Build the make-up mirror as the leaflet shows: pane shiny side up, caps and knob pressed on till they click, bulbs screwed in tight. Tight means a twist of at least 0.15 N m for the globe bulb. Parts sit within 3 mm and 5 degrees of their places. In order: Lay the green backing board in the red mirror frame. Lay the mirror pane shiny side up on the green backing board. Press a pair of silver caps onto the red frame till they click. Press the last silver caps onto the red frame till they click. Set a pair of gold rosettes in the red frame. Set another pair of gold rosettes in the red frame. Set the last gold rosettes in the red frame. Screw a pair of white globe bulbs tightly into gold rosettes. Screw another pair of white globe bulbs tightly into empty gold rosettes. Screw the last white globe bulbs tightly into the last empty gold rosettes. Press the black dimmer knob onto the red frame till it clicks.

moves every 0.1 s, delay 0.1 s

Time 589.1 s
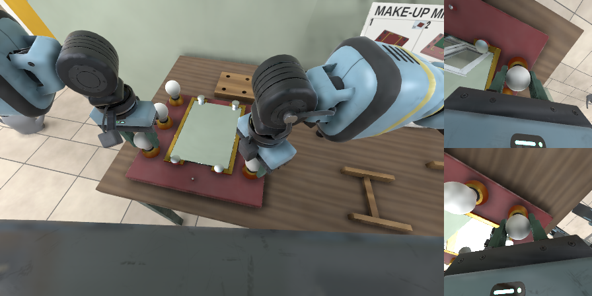C558 R517591290499600500551500414043e596541288 L449591306501600500400501502043e379526277

hold
R500500500 L500500500
hold
hold
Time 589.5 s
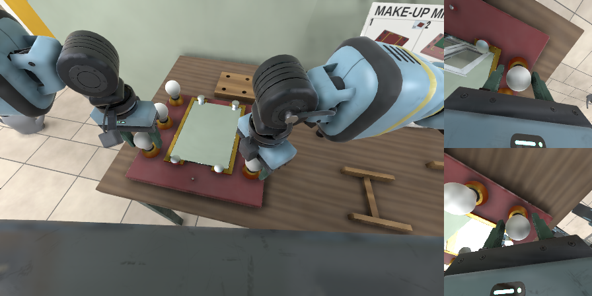C558 R518591290499600500551500414057e596541288 L449591306501600500400501502057e379526277

R500494500 L500494500
R500486499 L501485501500501500500
R500476499 L501472501
R500470500499500500490 L500463500
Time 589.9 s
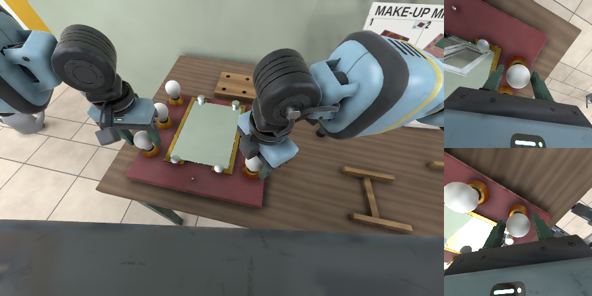C558 R518587290499600500551500414057e595538288 L449587306501600500400501503057e379523277

R512469507 L500465500
R528474517500499500500 L500476499e501487497
R543485526500497500500 L501488500
R551496530499496500500 L501496500
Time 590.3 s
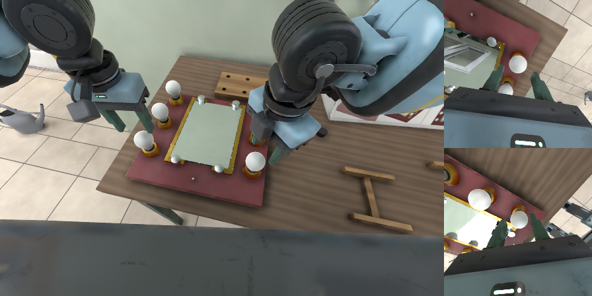C558 R525575295499600500552500415047e604533284 L449574306501600500400501503057e380518275

R554505532499496500500
R554510532500496500500
R554514532500497500500e528506476
R553517532501497499500
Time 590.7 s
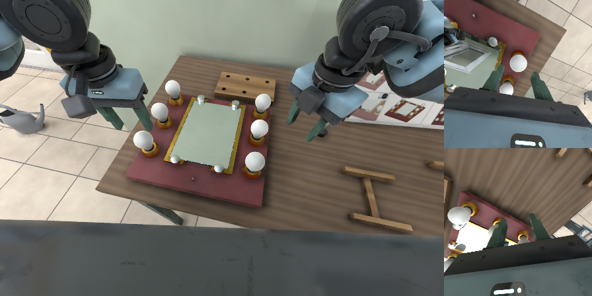C558 R548578309499600498557500418047e618536273 L449574306501600500400501503057e380518275

R552521531501496499500
R549525529500496500500
R540527524500497500500
R527528517
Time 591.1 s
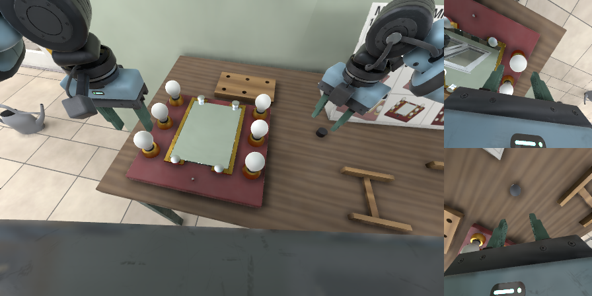C558 R570587322498600498561500421047e625541267 L449574306501600500400501503057e379518275

R514525509
R505518503
R500510501
R499504500
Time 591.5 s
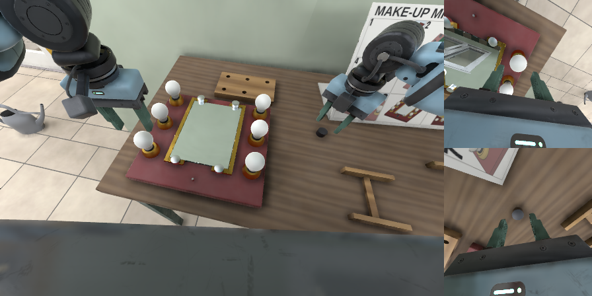C558 R576596326499600499562500422047e625544266 L449574306501600500400501503057e380518275

hold
hold
hold
R500506500
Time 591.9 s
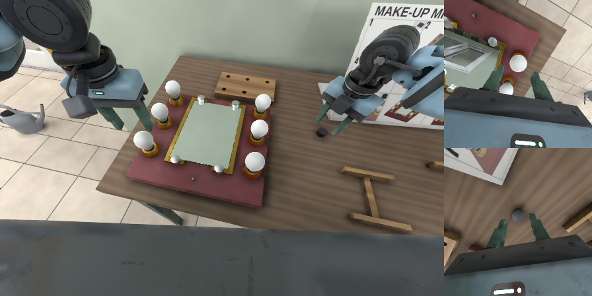C558 R575597326499600499562500422047e625544266 L449574306501600500400501503057e380518275

R499512500500500500493
R499516500
R500516500
R500513499
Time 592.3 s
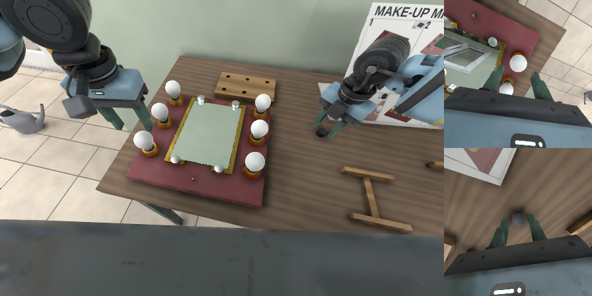C558 R575603326499600499562500422040e625547266 L449574306501600500400501503057e380518275

R500509500
hold
hold
R500500500500500500460
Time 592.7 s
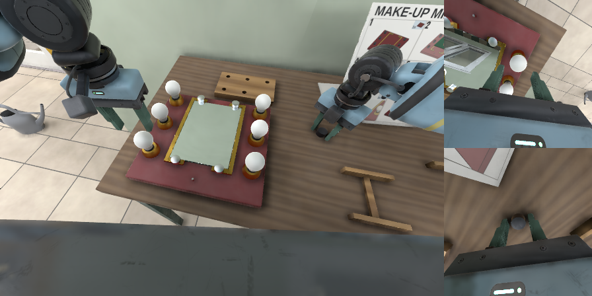C558 R575605326499600499562500422040e625548266 L449574306501600500400501503057e380518275

hold
hold
hold
hold
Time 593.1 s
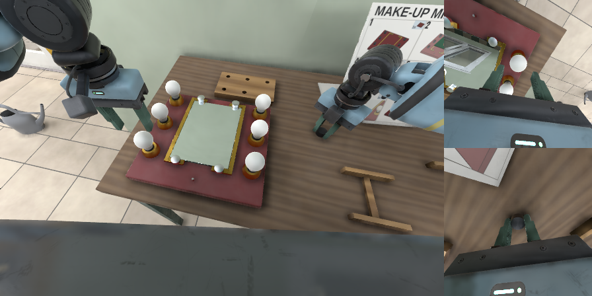C558 R575605326499600499562500422026e625548266 L449574306501600500400501503057e380518275

hold
R500495500e501494500
R500490500
R500485500
R498480499500499500500
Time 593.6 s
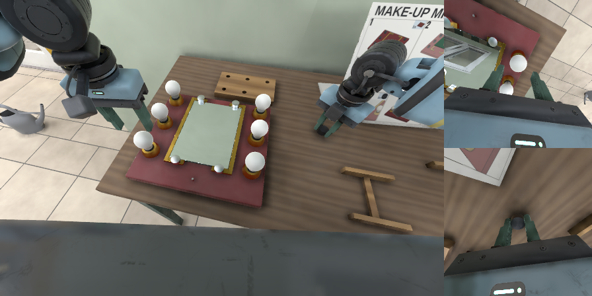C558 R575602325499600499562500422026e625545266 L449574306501600500400501503057e380518275

R490466496500498500500
R480454492500496500500
R466455485500493500500
R454462480500490500500
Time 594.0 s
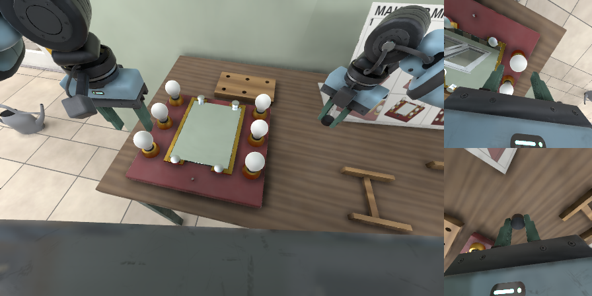C558 R567585322499600500567500426026e623539269 L449574306501600500400501503057e380518275

R446471477499489500500e479484521
R443477475499488500500e475486523
R440483474500487500500
R439488474500487500500
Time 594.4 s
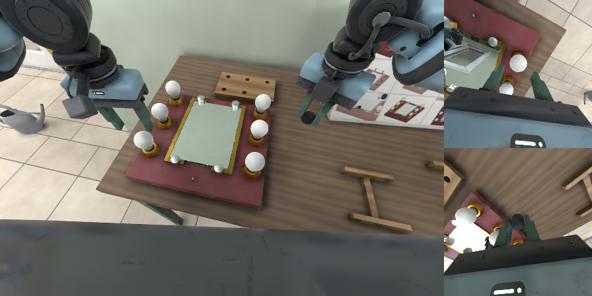C558 R543574311500600499579500439026e612534279 L449574307501600500400501503057e380518275

R439492474499487501500
R439495474500487501500
R439499473500488501500
R438502473500487501500e448495520
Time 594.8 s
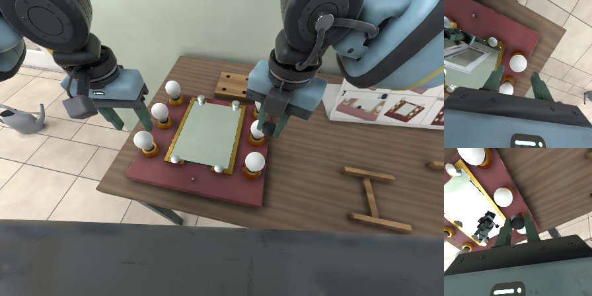C558 R517572299499600499589500455026e592532290 L449574306501600499400501503057e380518275

R438507474500487500500
R440513475500488500500
R443522475500488501500
R449529477500489501500
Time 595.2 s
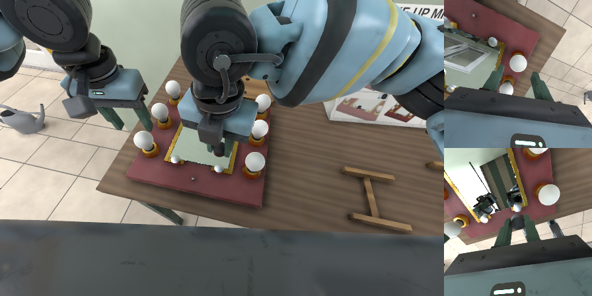C558 R491578288500600499596500473026e568533295 L449574306501600500400501503057e380518275

R464533484500492501500
R479534491500496501500
R492527497
R498517500
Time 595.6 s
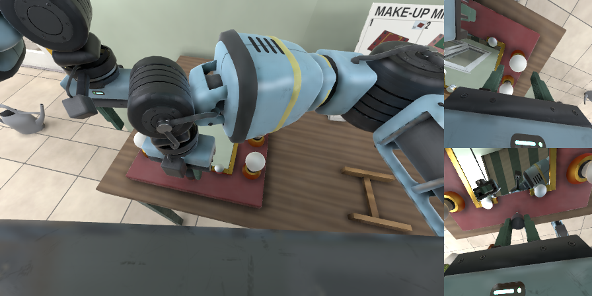C558 R480591283499600498598500480026e557540295 L449574306501600500400501503057e380518275

R500508501
hold
hold
R501500500
hold
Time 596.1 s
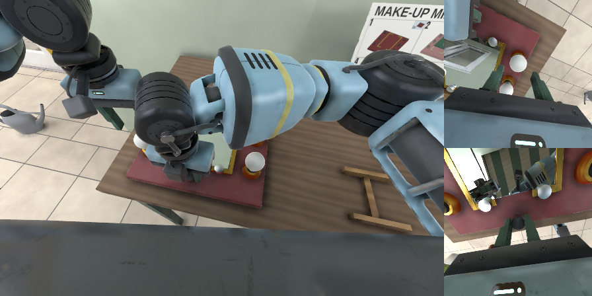C558 R480593283499600499598501480026e558541295 L449574306501600500400501503057e380518275

hold
hold
R500503501
R501507502
R501508501
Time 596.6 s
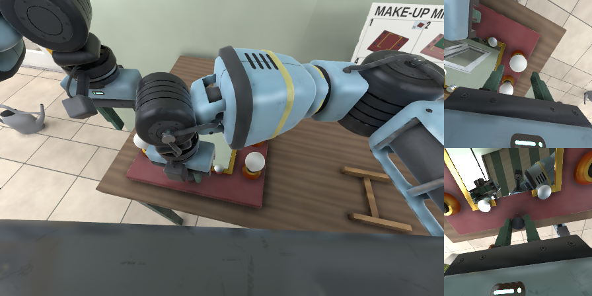C558 R480594283499600499598501480026e558542295 L449574306501600500400501503057e380518275

R500507501
R500506500
R500507500
R500507500
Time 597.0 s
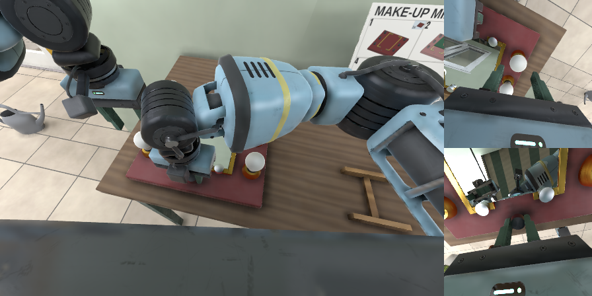C558 R480596283499600499598501480026e558543295 L449574306501600500400501503057e380518275

R500507500
R500506500
R501507500
hold
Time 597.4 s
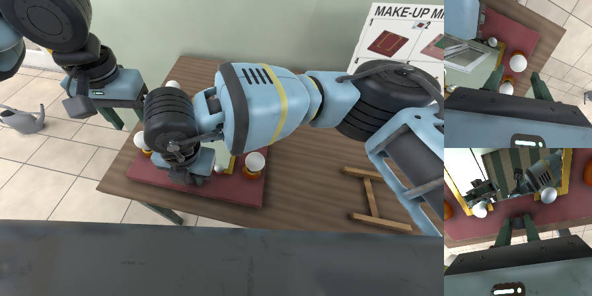C558 R480599283499600499598501480026e558544295 L449574307501600500400501503057e380518276

hold
hold
hold
R501504501
R501502501500499500514
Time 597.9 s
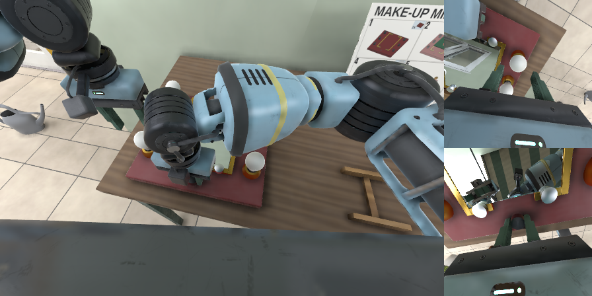C558 R480599283499600499598501480026e558545295 L449574307501600500400501503057e380518276

hold
hold
hold
R500498500 L498500500
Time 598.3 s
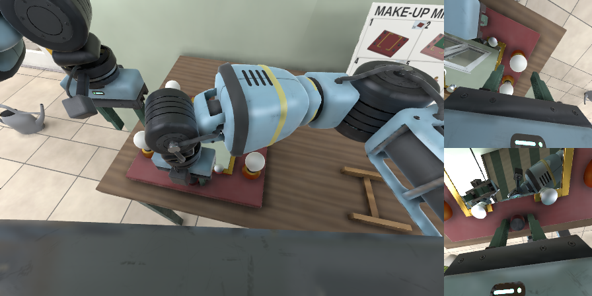C558 R480599283499600499598501480040e558545295 L449574306501600500400501503057e380518275

R500490500 L491500501
R501479500 L481500501
R511462499 L465500501
R524450498 L452500502
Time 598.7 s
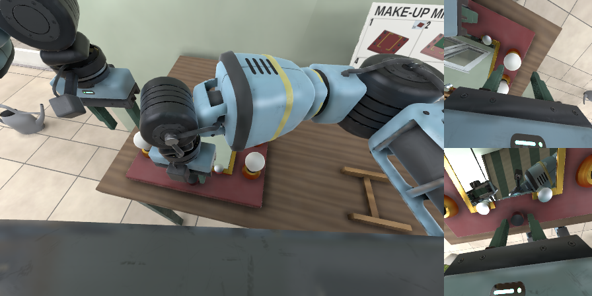C558 R482590283499600499598501480040e560540295 L441574307501600500400501503057e374520270

R543453498 L450499502
R559463497 L454499502e478508470
R569476497e566488488 L467500502e486503479
R573487497e572495480 L479500501
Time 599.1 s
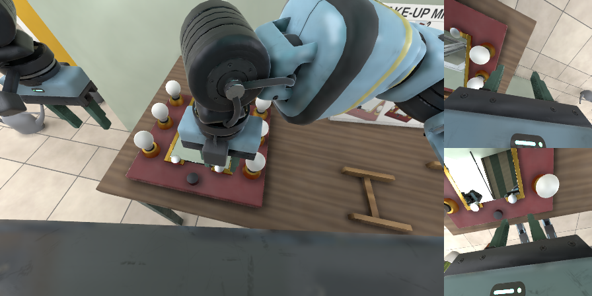C558 R505574283499600499598501480040e582532293 L422574307502600500400502503057e364524258

R574499497e573504472 L491500501
R573509496
R572520496 L500500500
R568530496
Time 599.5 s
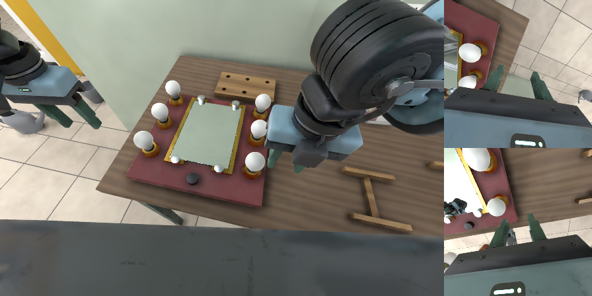C558 R536577281498600499598502480040e613536278 L419574308501600500400501503057e363524256

R556542497
R543550497
R525543498500500499500e520516472
R510530499
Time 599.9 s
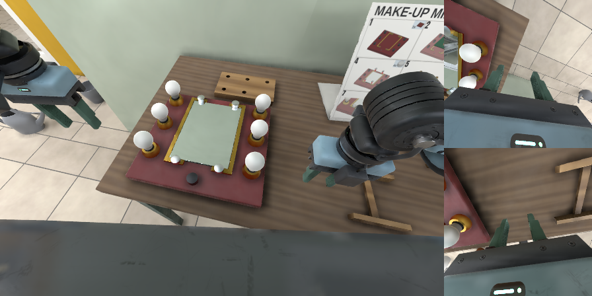C558 R555595280498600499598501480040e630546260 L419574308501600500400501503057e363524256

R502516500
hold
hold
hold
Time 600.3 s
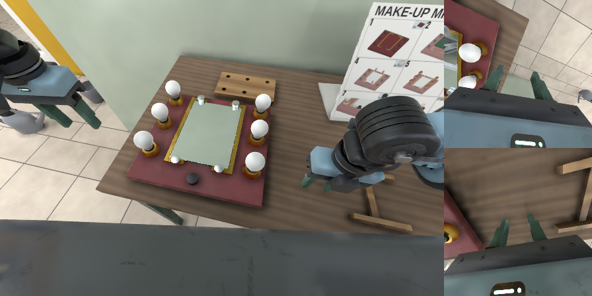C558 R555599280499600499598501480040e630547259 L419574308501600500400501503057e363524256

hold
hold
hold
hold
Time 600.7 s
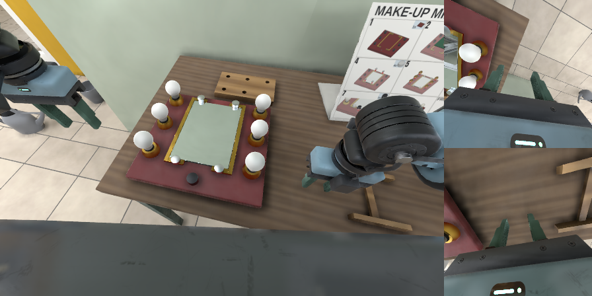C558 R555599280499600499598501480040e630547259 L419574308501600500400501503057e363524256

hold
hold
hold
hold
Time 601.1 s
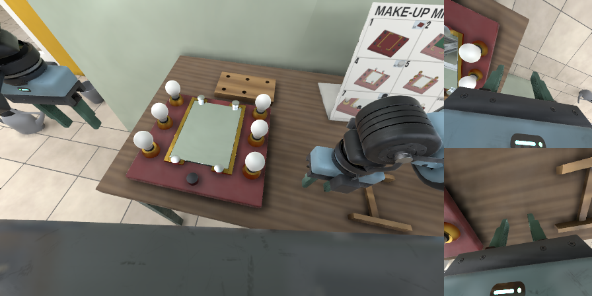C558 R555599280499600499598501480040e630547259 L419574308501600500400501503057e363524256

done
